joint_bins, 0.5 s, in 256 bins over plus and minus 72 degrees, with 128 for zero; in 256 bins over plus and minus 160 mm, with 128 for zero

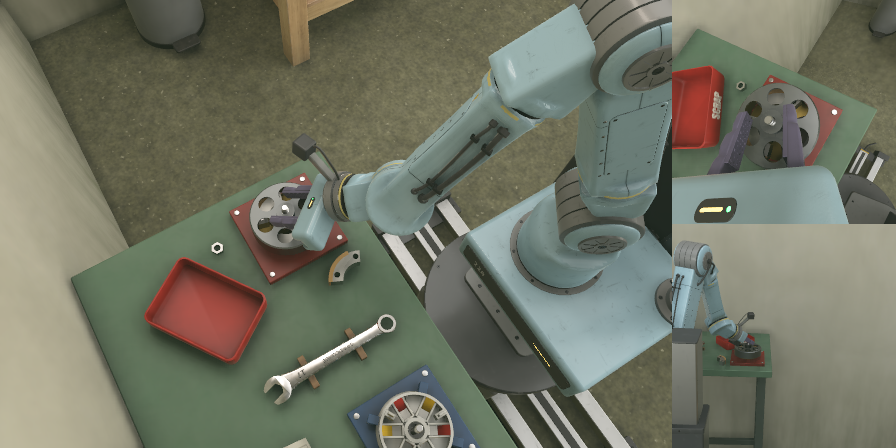R joints 35 13 13 139 -142 40 -38, 450 -246 905, 52 -64 -57, -78 -63 -1, 38. Torso joints 380. Camera 590 115 1692, -20 -34 -92, -86 51 1

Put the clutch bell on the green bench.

127 132 129 129 124 133 131 135 128
